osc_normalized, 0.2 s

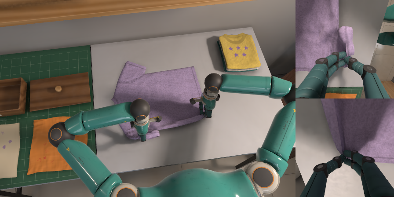R 433 -175 36, -16 -1 -99, 99 1 -16, 0, tips 0 -4 144, 12 5 146, -12 4 146. L 369 132 83, -8 0 -100, -100 -1 8, 0, tips 0 6 145, 12 -4 146, -12 -5 146. Base. Camera 46 168 1140, 42 -8 -91, -17 -99 0

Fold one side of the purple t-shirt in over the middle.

[0.037, -0.002, 0.028, 0.000, 0.070, -0.001, 1.00, 0.000, 0.000, 0.000, 0.000, 0.000, 0.000, 0.000, 0.000, 0.000, 0.112, 0.004, 0.094, -0.008, 0.054, 0.000, 1.00, 0.000, 0.000, 0.000, 0.000, 0.000, 0.000, 0.000, 0.000, 0.000, 0.000, 0.000, 0.000]
